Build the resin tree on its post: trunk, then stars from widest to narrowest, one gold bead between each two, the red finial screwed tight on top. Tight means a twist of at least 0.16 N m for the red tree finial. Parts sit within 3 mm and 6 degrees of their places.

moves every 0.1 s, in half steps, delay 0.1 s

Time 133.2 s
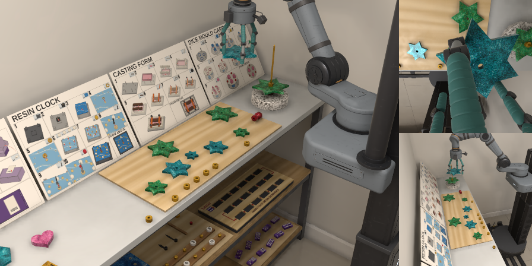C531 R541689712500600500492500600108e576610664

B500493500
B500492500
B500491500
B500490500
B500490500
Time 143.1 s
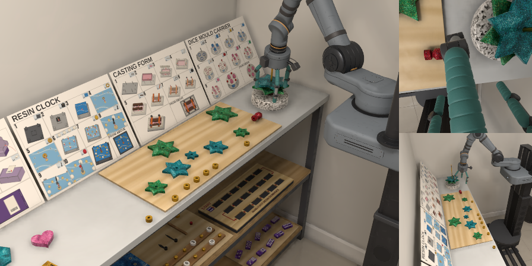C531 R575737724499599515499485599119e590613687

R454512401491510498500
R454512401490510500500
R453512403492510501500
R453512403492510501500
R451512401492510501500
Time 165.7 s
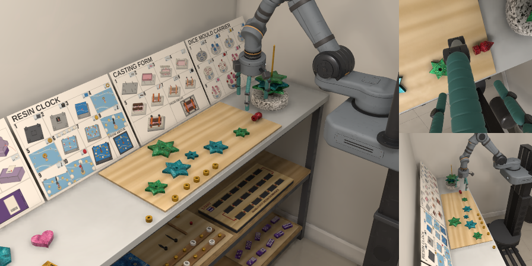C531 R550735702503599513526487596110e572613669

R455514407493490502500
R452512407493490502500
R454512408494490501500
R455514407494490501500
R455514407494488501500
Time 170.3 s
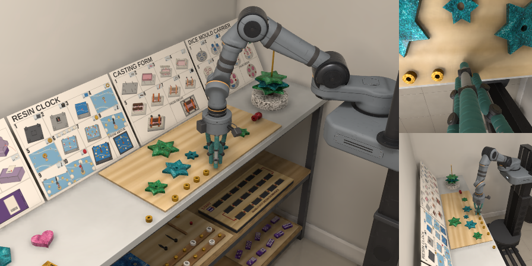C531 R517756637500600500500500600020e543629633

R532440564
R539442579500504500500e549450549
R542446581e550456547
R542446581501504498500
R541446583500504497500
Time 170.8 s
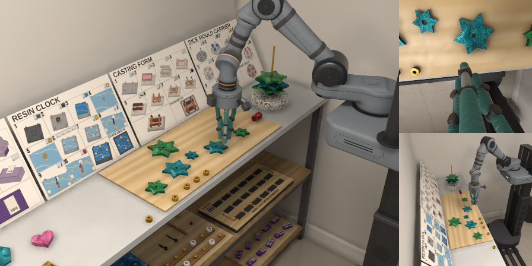C531 R527740657499600500503500600020e557616646

R541450583500504497500
R541450585501504498500
R541450585501504498500
R541450583500504500500
R541452583500504500500
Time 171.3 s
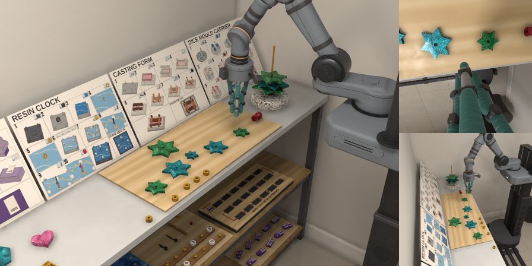C531 R539726679499600500507500600020e573608658

R541450585
R541450585500504497500
R540452584
R540452584500504500500
R540454584500504500500
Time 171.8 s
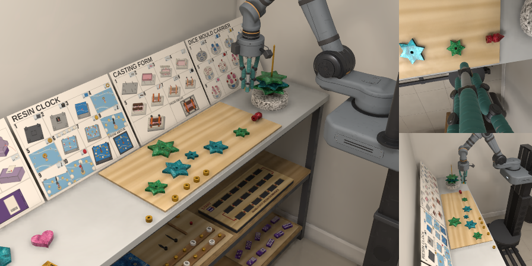C531 R551713702500600500510500599020e586605668

R541452585501504498500
R541454585501504498500
R538454586500504500500
R540452587500504500500
R540452587
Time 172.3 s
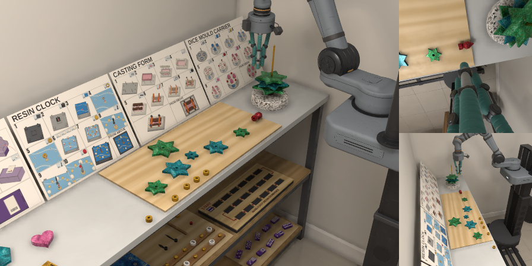C531 R562699725500600500514500599020e594606680

R541454585502504501500
R540456584
R536458579501504498500
R526468562
R518480543
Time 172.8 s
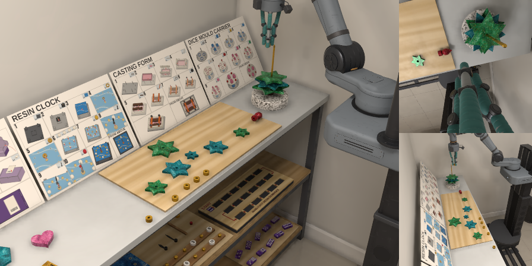C531 R573687746500600500518500598020e600612694

R507492520
R501498506
hold
hold
hold
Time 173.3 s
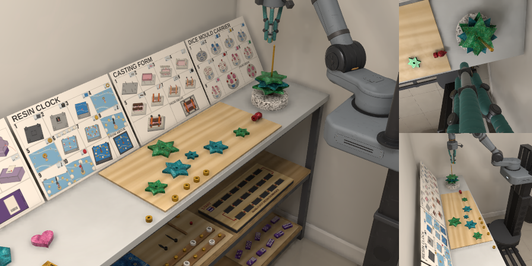C531 R574686749500600500517500598020e600614696

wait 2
R499502502
hold
R500500500
hold
R502500504
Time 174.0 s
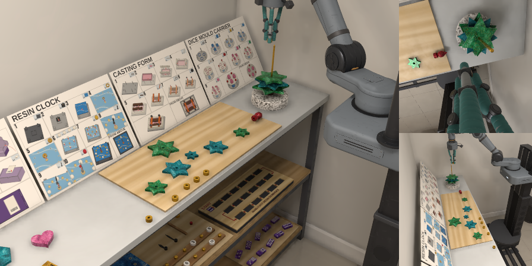C531 R574686749500600500517500598020e600614696

R510502520
R521506543
R530512560
R533518567
R523524552
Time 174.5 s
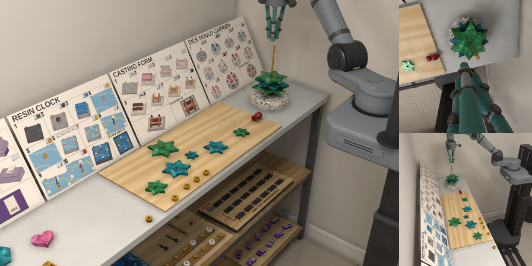C531 R580689760500600500518500598020e602623706

R513526532
R505524514
R500522503
R498522499
R500526500
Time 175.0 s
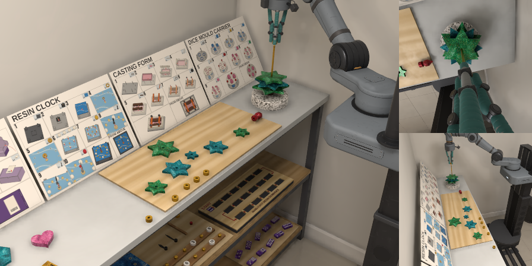C531 R582696764500600500517500598020e603626709

R499536502
R502550501
R500568503
R500584503
R502590501
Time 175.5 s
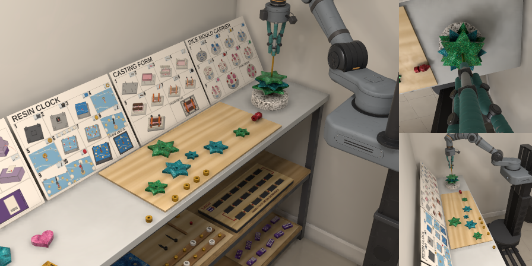C531 R582711764501600500517500598020e602628710

R502590501
R502574501500502503500
R502558501
R502538501
R502522501
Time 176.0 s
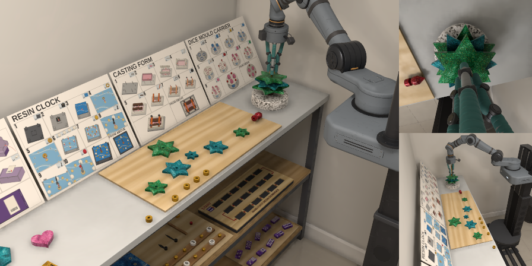C531 R582730764500600500518500598020e600633713

R502510501
hold
hold
hold
R500498500500500500540
R500494500500500500540
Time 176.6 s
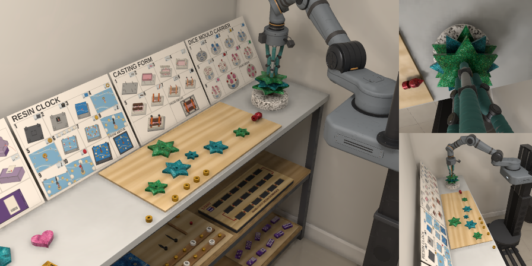C531 R582731764500600500518500598020e600634713

R502490501500500500540
R500490500500500500540
R498486499500500500540
R498482499500500500540
R500474500500500500536
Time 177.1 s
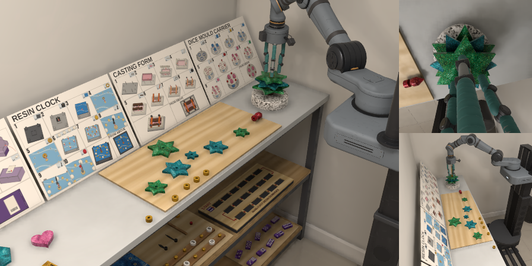C531 R582728764499600500518500598056e601632712

R501468496
R496470472
R488478446
R467492431
R449506425
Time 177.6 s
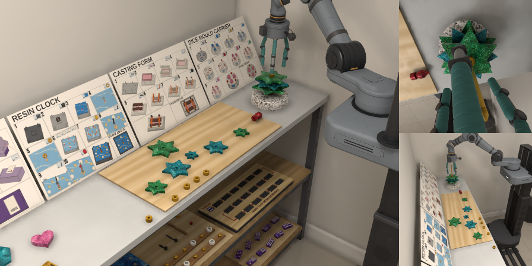C531 R580721757499600501518499598087e599623704

R431516429e446490455
R422522437e439502462
R417524441e441508469
R417524441
R417524444
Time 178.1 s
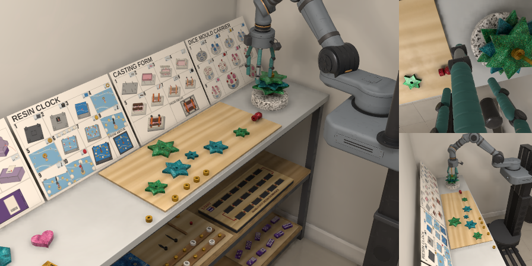C531 R560726739500600500518500598087e584623694

R415522444
R413524443500498500500
R416524442
R417524444
R418522446
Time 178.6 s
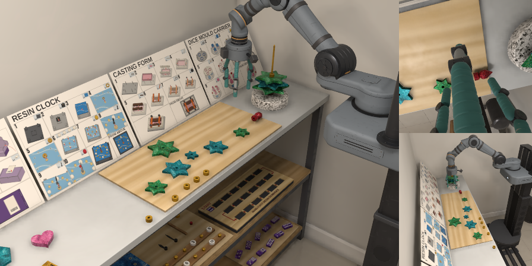C531 R536733724500600500517500598087e568628686

R416524445
R415524444
R413524443
R415524444
R419524448
